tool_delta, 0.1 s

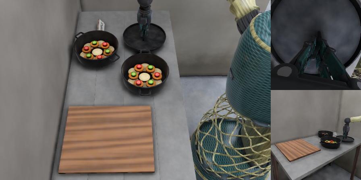R 55 1121 1367, 1 100 -1, 98 -1 -19, 12. Base. Camera 1993, 0 78 63, 100 0 0

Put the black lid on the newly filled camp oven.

R498501460501501500488 B500500500
